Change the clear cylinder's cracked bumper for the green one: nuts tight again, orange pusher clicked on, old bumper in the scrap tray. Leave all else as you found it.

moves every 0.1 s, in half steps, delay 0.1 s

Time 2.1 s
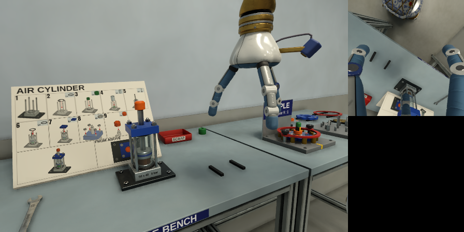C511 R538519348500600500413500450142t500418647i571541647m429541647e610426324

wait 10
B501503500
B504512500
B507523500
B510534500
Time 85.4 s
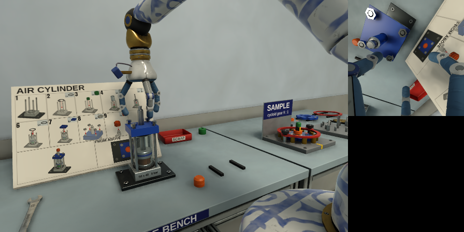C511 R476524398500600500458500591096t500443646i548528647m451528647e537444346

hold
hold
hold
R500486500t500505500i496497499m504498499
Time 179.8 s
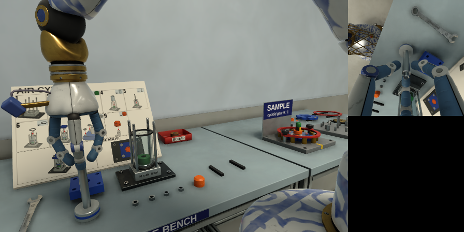C511 R452538341500600500459500591023t500481647i516509647m482510647e520440313

Rt500506500i495497500m505497500
Rt500506500i495497500m505497500
Rt500501499i499499499m505497499
Rt500503499i497498499m502499499
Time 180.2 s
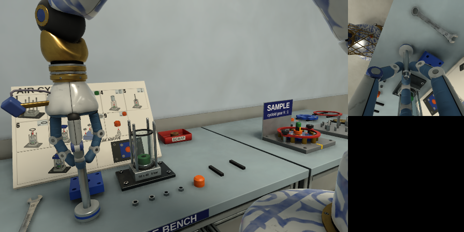C511 R452537341500600500459500591013t500486648i513508648m487507647e520440313

Rt500511494i487492492m511493493
Rt500518491i478487486m520489487
Rm519489488
R500496500i480488487
R500484500
R500466500
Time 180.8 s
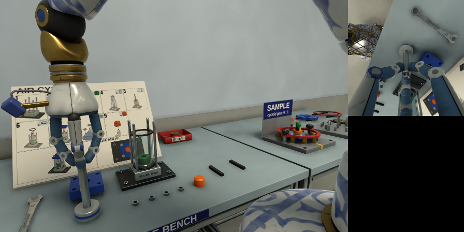C511 R452538341500600500459500591010t500488647i511507647m489507646e520440313

R500440500t500515492
R500418500t500516491i479487486m519489487
R502400501t500518490i477485484m522487485
R503394502t500520488i475484481m524486483
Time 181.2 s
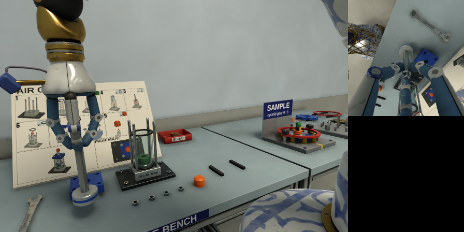C511 R452526341499600500459500591010t500488647i511507647m489507646e524437312

R506392512t500521487i474484480m525486481
R514396525
R528410544
R540426565
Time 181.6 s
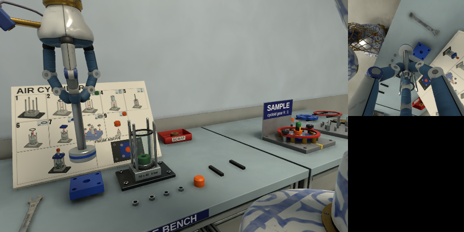C511 R454504344499600500459500591009t500488646i511507647m489507646e529434312

R550452579
R556474588
R558490592
R557496593
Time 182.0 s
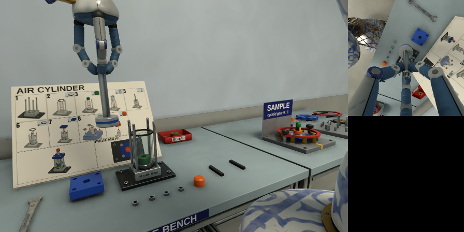C511 R463493359499600500459500591009t500488646i511507647m489507646e533433316

R552498583
R544500570501498498500
R531504546
R516506526
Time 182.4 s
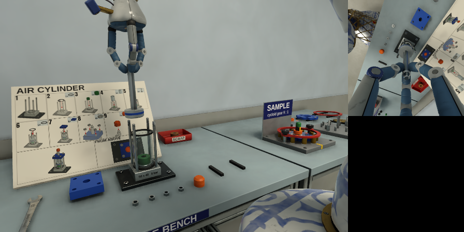C511 R474493377500600500458500591009t500488646i511507647m489507646e534434322

R506504509i474483480m524486482
hold
hold
hold
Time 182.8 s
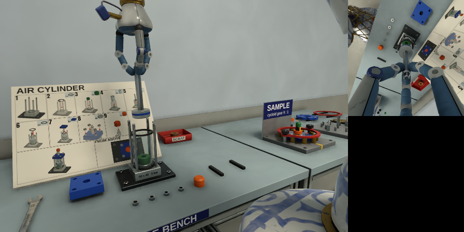C511 R477494380500600500458500591009t500488646i511507647m489507646e535434323

hold
R500508500e496500492
R501520498502500501500
R500532497
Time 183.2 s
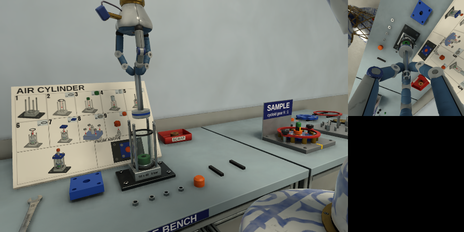C511 R477496380500600500458500591009t500488646i511507647m489507646e534434322

R501536498502502501500
R501532498
R501524498
R500518500
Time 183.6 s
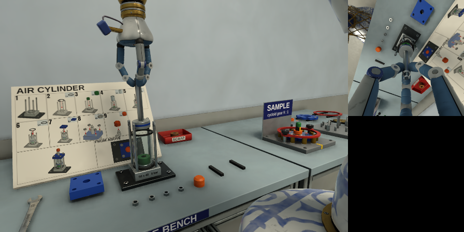C511 R476502380500600501459499591009t500488646i511507647m489507646e534434321

R500516503
R500516503
R502514501
hold
